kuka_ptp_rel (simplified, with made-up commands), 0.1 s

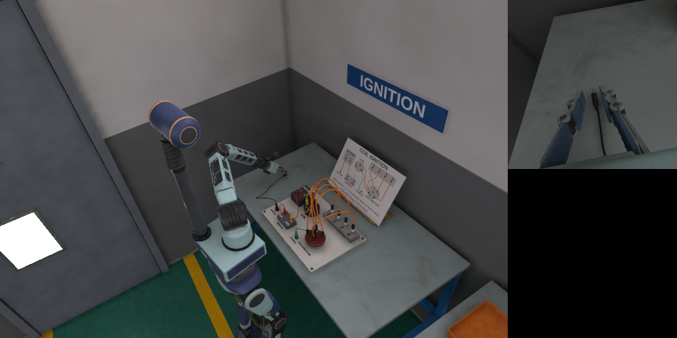R joints -69 74 -38 83 -7 3 -112, 620 398 53, 68 5 -73, 7 -100 0, 31. Torso joints 445. Base. Camera -394 -944 1518, 39 66 -65, 78 -60 -14

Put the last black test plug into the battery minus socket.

PTP_REL {A1 -1.14, A2 2.17, A3 -1.42, A4 -0.85, A5 1.11, A6 0.09, A7 1.65}
